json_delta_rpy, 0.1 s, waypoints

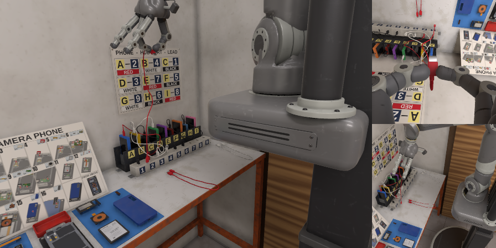R 510 20 1301, 20 1 -98, -4 100 0, 8, tips 0 -18 159, 30 120 161, 0 13 161, -30 126 155. Base. Camera -153 535 1267, 68 -68 -27, -72 -70 -4

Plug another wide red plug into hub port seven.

{"arm": {"position": {"x": 0.5, "y": -12.5, "z": -0.6}, "rotation": {"roll": 0.1, "pitch": 0.1, "yaw": -0.8}, "grip": 0.00, "thumb": {"thumb_x": 0.0, "thumb_y": 14.6, "thumb_z": -8.6}, "index": {"index_x": 0.0, "index_y": 5.1, "index_z": -5.4}, "middle": {"middle_x": 0.0, "middle_y": -21.5, "middle_z": -14.5}}, "base": {"forward": -0.4, "left": 0.0, "turn_left": 0.0}}
